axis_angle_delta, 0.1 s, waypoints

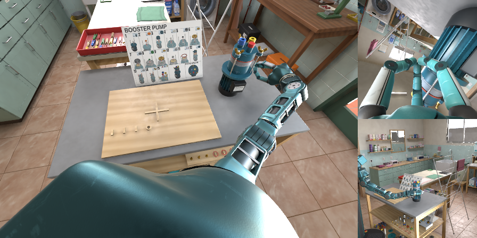R 797 46 159, 46 86 -24, -88 47 0, 2, tips 0 -11 152, 9 5 153, -6 4 153. Base. Head 34 57. Camera 88 39 590, 45 31 -84, 56 -83 0

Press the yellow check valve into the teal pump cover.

position: 0.1 -0.5 -0.3; rotation: -0.49 0.15 -0.86 0.2; gripper: 0.0; thumb: 0.0 0.9 -0.6; index: -1.4 -0.8 -1.1; middle: 1.5 -0.9 -1.2
base: 0.0 0.0 0.1
head: -0.2 0.0
